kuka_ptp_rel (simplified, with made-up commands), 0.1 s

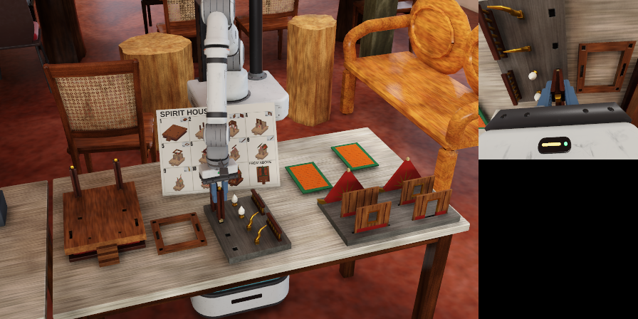R joints 19 45 108 0 27 -22, 545 -164 120, 1 0 -100, 5 -100 0, 21. Torso joints 608. Base. Camera 1901 -465 1105, -82 22 -52, 27 96 -2

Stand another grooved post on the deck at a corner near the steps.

PTP_REL {A1 0.84, A2 -1.86, A3 0.11, A4 0.02, A5 1.75, A6 -0.86}
GRIP(0.4)
